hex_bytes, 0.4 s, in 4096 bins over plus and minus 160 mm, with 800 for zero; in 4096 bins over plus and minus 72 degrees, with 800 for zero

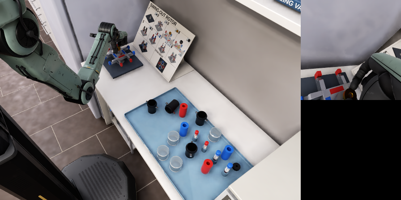R -199 839 1046, 0 100 6, 27 -6 96, 10, tips 23 35 129, 24 75 131, 9 54 75, -14 51 67. Base. Camera 949, -1 79 62, 100 2 0

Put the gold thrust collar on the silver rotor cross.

7FD7F987F800800800FFF800800800800800800800800800800800800800800800
